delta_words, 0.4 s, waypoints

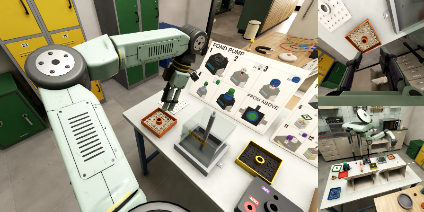R 28 400 443, -29 95 -12, 24 -5 -97, 47. Base. Head 0 44. Camera 558, 0 69 73, 100 0 0

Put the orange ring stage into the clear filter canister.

R left 25 down 55 away 20 tipnear 2 ccw 25 tipleft 10
